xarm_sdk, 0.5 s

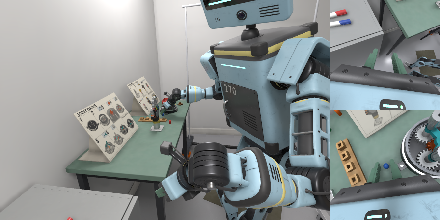R 291 -691 832, 45 -46 -77, -73 -68 -2, 28. L 517 299 973, 32 -63 -71, -89 -45 0, 41. Base. Camera 604 722 1354, -22 -92 -33, -97 25 -7
right.set_servo_cartesian([291.3, -690.8, 832.1, -178.6, -39.8, -47.8])
right.set_gripper_position(218)
left.set_servo_cartesian([517.0, 299.5, 973.0, 179.7, -44.7, -62.9])
left.set_gripper_position(315)
base.move(0.0, 0.0, 0.0)

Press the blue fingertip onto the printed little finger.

right.set_servo_cartesian([292.2, -690.7, 814.0, -178.8, -40.2, -47.7])
left.set_servo_cartesian([516.9, 299.7, 973.1, 179.8, -44.7, -62.9])
